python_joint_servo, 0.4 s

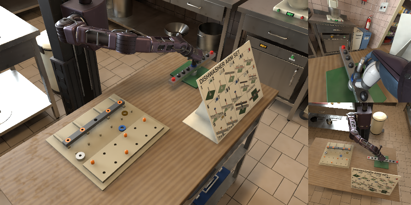R joints 95 -1 -111 62 109 -27 34, 567 210 104, -22 42 -88, 85 53 4, 11, tips 14 22 91, 14 54 92, 5 38 53, -8 36 47, -18 35 43. Torso joints 668. Base. Camera 987 -953 913, -36 64 -68, 86 51 1
arm.servo_j([1.656, -0.017, -1.930, 1.085, 1.898, -0.474, 0.600])
arm.gripper.move(0.011)
arm.move_thumb(0.014, 0.022, 0.091)
arm.move_index(0.014, 0.054, 0.092)
arm.move_middle(0.005, 0.038, 0.053)
arm.move_ring(-0.008, 0.036, 0.047)
arm.move_little(-0.018, 0.035, 0.043)
torso.move(0.668)
base.move(0.000, 0.000, 0.000)

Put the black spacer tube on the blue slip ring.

arm.servo_j([1.644, -0.019, -1.931, 1.078, 1.892, -0.468, 0.596])
arm.gripper.move(0.010)
arm.move_thumb(0.015, 0.022, 0.090)
arm.move_index(0.015, 0.054, 0.091)
arm.move_ring(-0.009, 0.035, 0.048)
